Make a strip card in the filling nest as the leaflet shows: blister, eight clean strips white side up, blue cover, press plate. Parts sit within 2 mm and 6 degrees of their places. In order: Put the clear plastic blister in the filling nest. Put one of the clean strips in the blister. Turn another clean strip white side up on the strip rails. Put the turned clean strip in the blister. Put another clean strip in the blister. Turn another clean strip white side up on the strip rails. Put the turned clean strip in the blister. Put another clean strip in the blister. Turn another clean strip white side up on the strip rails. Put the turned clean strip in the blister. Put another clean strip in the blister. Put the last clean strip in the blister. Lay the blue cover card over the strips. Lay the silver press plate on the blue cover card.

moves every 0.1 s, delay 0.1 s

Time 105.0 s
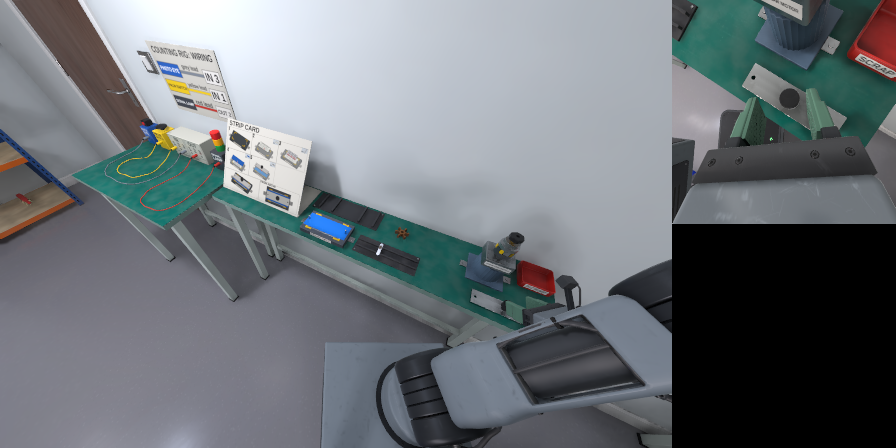C548 R619646312485568572598500520052e577544267

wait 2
R501505506
R503511511
R502516513
R500516510
R498515508
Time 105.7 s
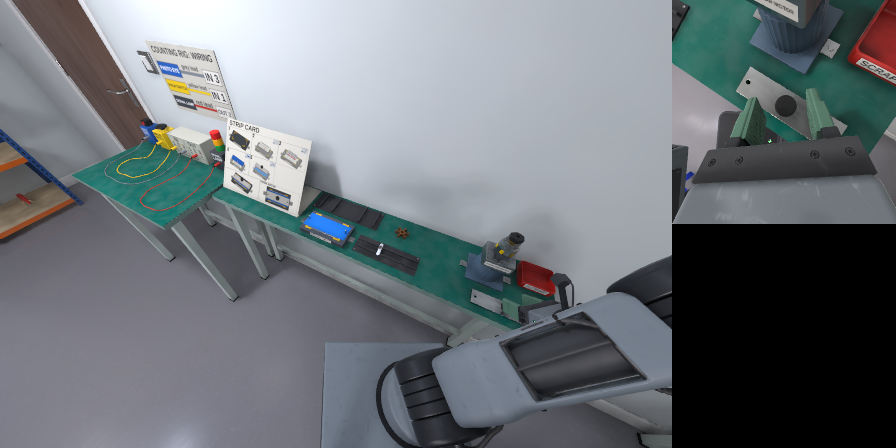C548 R620650316485568572598500521052e580547269

R498513507500500500468
R499509505
hold
R500501500
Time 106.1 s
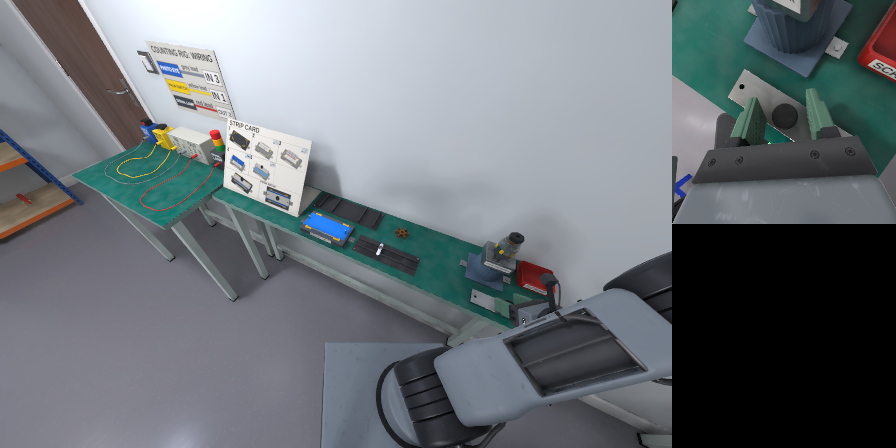C548 R619655319485568572598500521048e584549271

hold
hold
hold
hold
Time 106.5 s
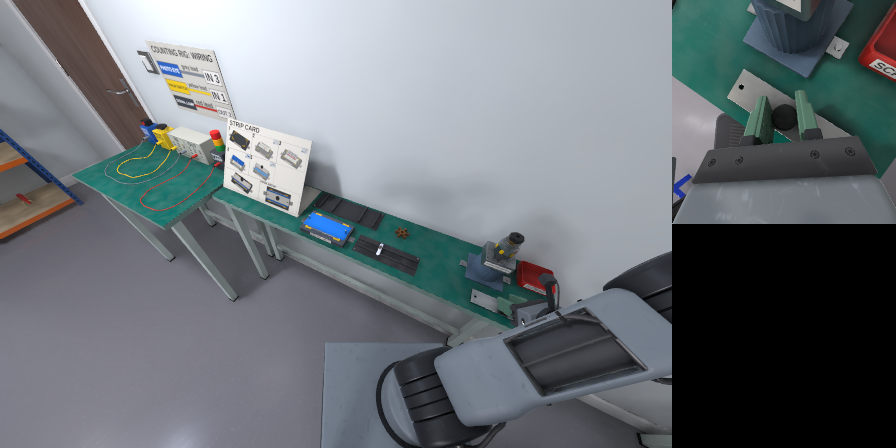C548 R619655319485568572598500521029e584550271

R499489500
R497475501
R491457502
R485445504
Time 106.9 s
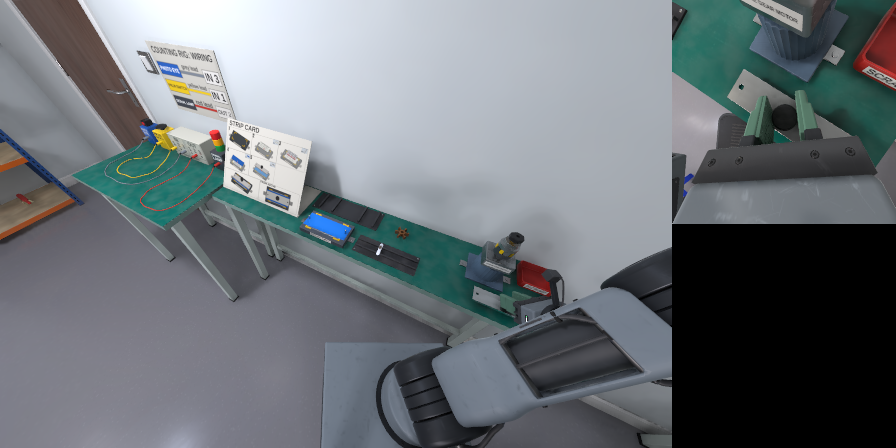C548 R618649319485568572598500520029e580547271

R476439506
R469439509
R464441511
R461445513500500500500
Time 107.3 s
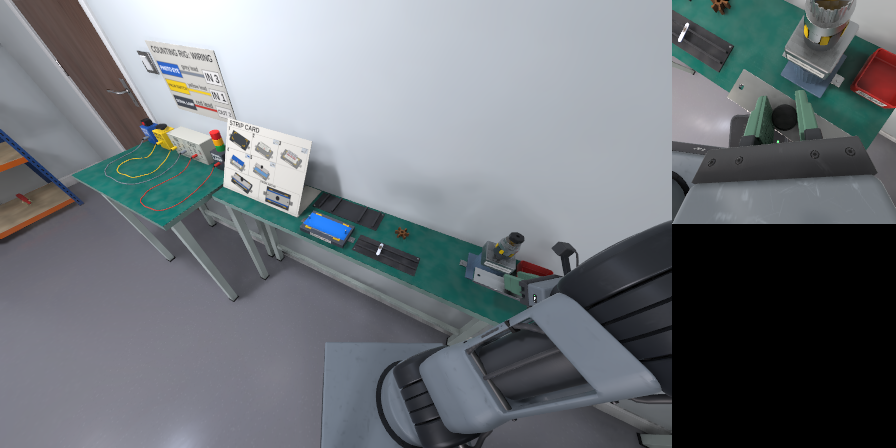C548 R607624321485568572598500520029e557536266

R455452518
R449459523
R444469528
R442478531
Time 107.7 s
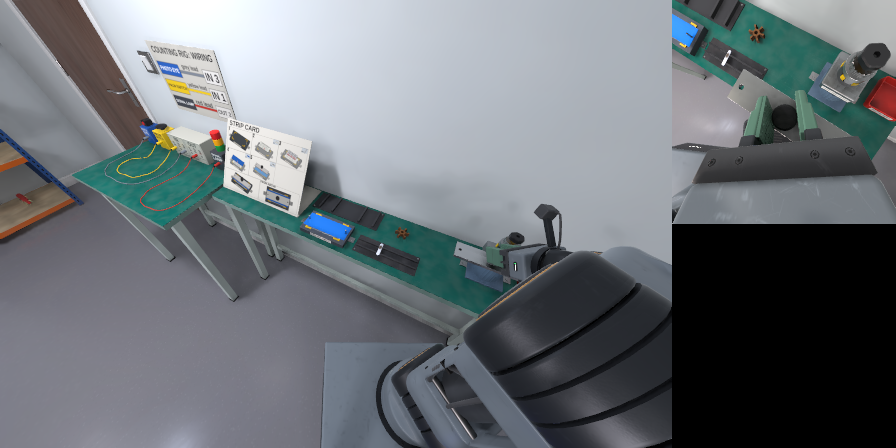C548 R588606329486569571598500520029e532534257

R441487534501499500500
R440493535
R440498536
R440503537
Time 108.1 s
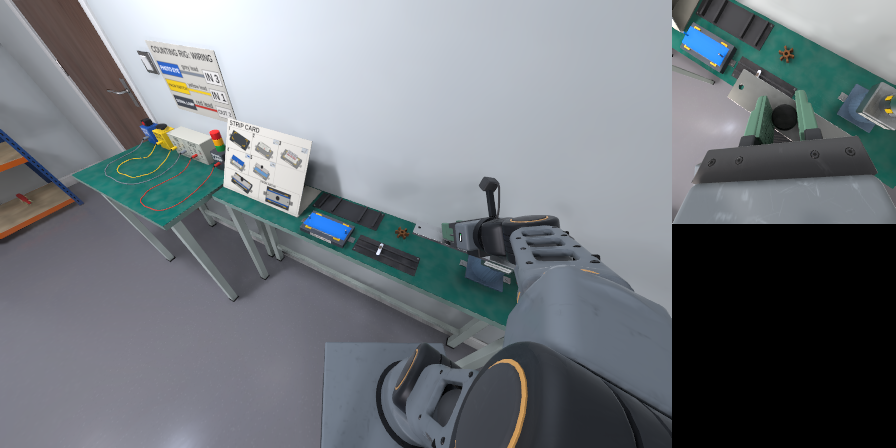C548 R563601343485569571598500521029e525536244

R441508537
R442512537
R443517537
R444522537
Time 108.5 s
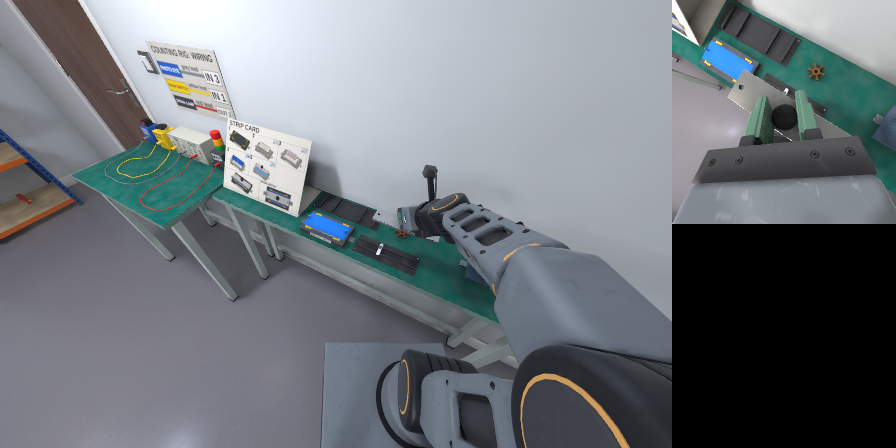C548 R539605358485569571598500520029e535535245

R446526537501499500500
R448530536
R452532534
R455532532
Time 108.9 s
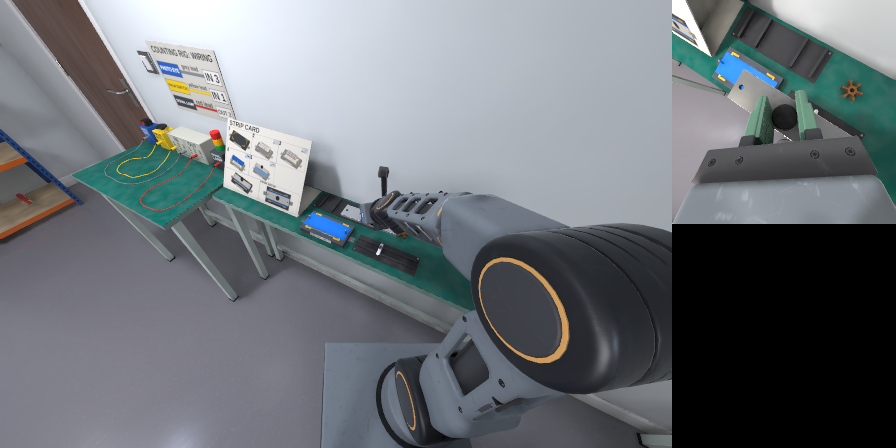C548 R517617373485568571598500521029e537534266

R455534532
R454536533
R455536532
R458534530
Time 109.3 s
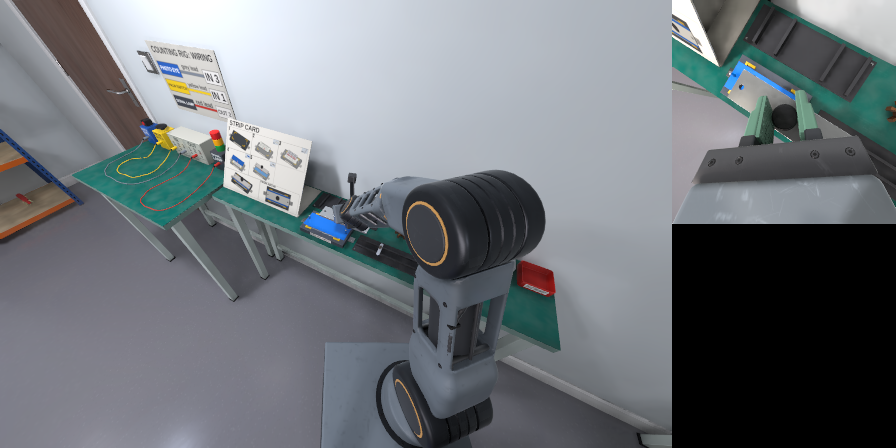C548 R499632386485568571598500521029e529539289

R465528525
R474521519
R485512511
hold
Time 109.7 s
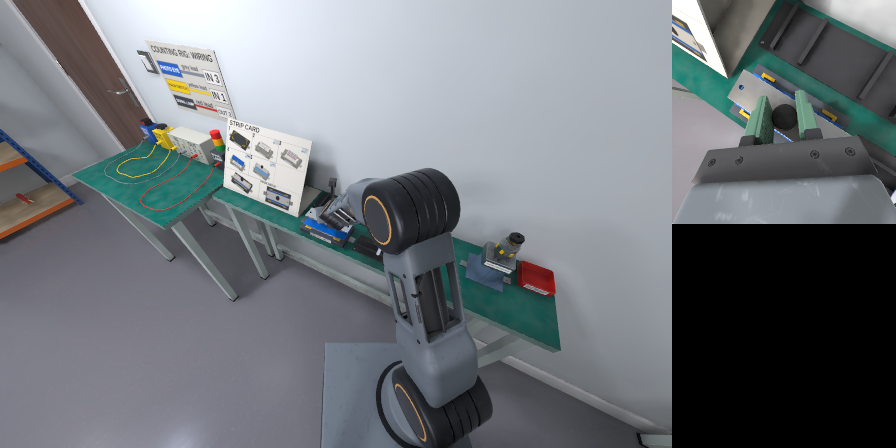C548 R486642395485568571598500521029e519549303

hold
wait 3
R500500500
hold
hold
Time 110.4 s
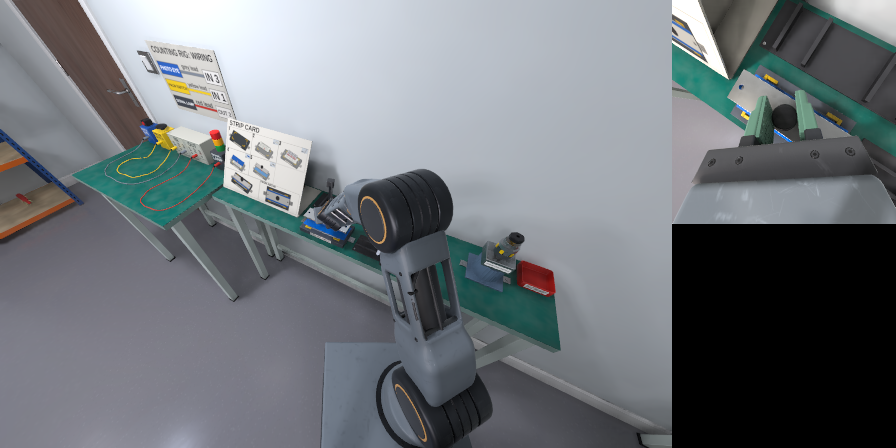C548 R485643396485568571598500521029e518550305

R500503499
R499506498
R499509498
R500509499
R500510499
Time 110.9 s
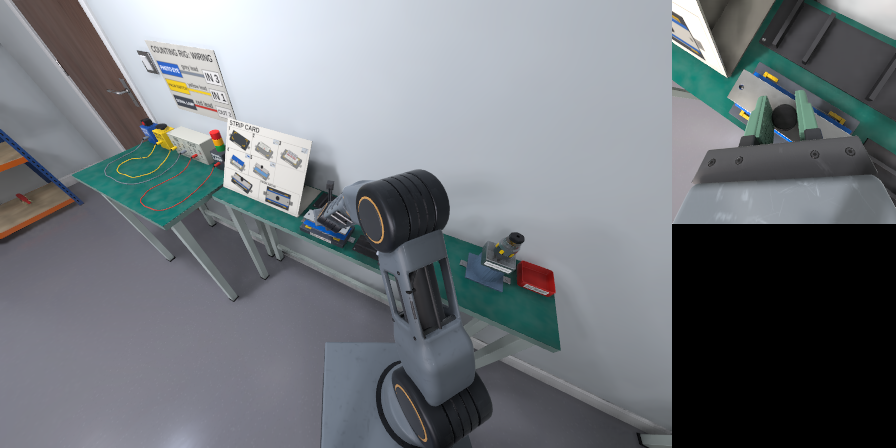C548 R485645395485568571598500521029e518551306

R500509499
R500505499
hold
hold
